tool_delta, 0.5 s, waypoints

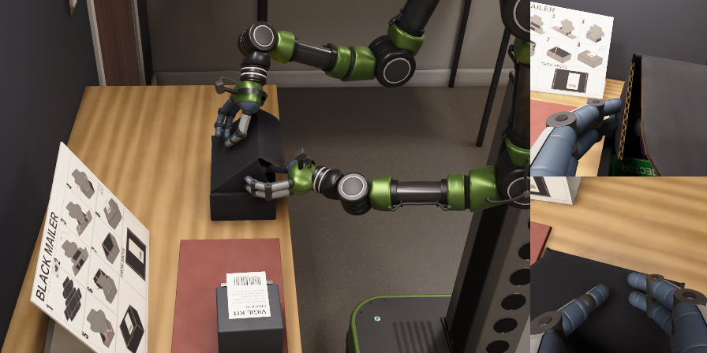R -79 937 1330, -44 88 -18, -38 1 92, 20, tips 0 -19 145, 12 18 147, -12 18 146. L -20 966 1201, -99 7 -7, -8 -6 100, 0, tips 0 10 144, 12 -4 144, -12 -5 145. Base. Camera 1974, 1 62 78, 100 -1 0

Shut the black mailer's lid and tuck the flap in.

R493500504500500500499t500500500i500500500m500500500 L499500500498500507517t500509501i500487501m500486500 B500500500
